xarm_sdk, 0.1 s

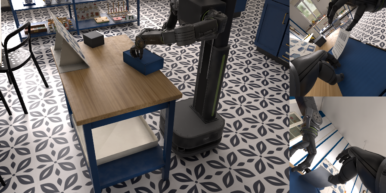R 374 -115 936, 93 -8 -37, 37 3 93, 49, tips 13 8 105, 18 70 105, 3 70 105, -10 71 102, -23 73 92. L 446 -19 864, -9 -3 -100, -14 99 -1, 22, tips 12 -24 103, 17 -57 105, 3 -61 103, -11 -60 101, -23 -63 91. Base. Camera 1009 1379 1651, -32 -74 -59, -92 39 0
right.set_servo_cartesian([373.6, -114.8, 936.3, 111.8, 3.4, 86.6])
right.set_gripper_position(521)
right.move_thumb(12.7, 8.4, 104.6)
right.move_index(17.7, 70.5, 105.3)
right.move_middle(3.1, 70.2, 104.9)
right.move_ring(-10.2, 71.2, 102.1)
right.move_little(-23.2, 72.8, 91.8)
left.set_servo_cartesian([445.9, -19.1, 864.3, -179.3, -5.5, -171.8])
left.set_gripper_position(231)
left.move_thumb(12.3, -24.4, 103.0)
left.move_index(17.3, -56.9, 104.8)
left.move_middle(2.8, -60.7, 103.4)
left.move_ring(-10.8, -60.2, 101.5)
left.move_little(-22.9, -63.0, 91.5)
base.move(0.0, 0.0, 0.0)

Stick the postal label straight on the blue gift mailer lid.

right.set_servo_cartesian([373.9, -114.7, 936.6, 111.5, 3.2, 86.6])
right.set_gripper_position(527)
right.move_thumb(12.7, 8.1, 104.6)
right.move_index(17.6, 70.7, 105.3)
right.move_middle(3.2, 70.3, 104.9)
right.move_ring(-10.1, 71.4, 102.1)
left.set_servo_cartesian([444.1, -17.7, 856.8, -179.9, -6.1, -171.9])
left.set_gripper_position(265)
left.move_thumb(12.8, -20.9, 104.0)
left.move_index(17.3, -58.0, 104.5)
left.move_middle(3.3, -58.8, 104.5)
left.move_ring(-11.0, -61.2, 101.9)
base.move(0.0, 0.1, 0.0)
